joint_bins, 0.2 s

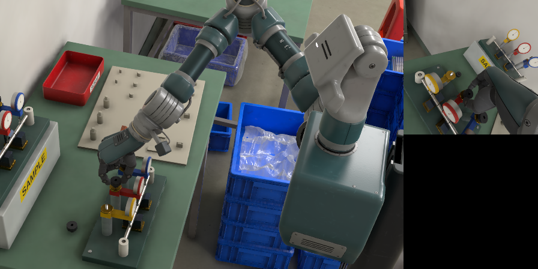R joints 111 41 -124 119 -124 42 -115, 503 -35 132, 1 1 -100, 85 52 1, 11, tips 16 28 124, 15 64 125, 6 44 62, -10 43 56, -22 42 51. Torso joints 716. Base. Camera 115 884 1183, 16 -73 -67, -95 -29 10

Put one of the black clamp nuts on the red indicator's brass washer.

128 127 128 128 128 130 130 0 128 128 128 128 128 128 128 128 128 128 128 128 128 128 128 128 128 128 128
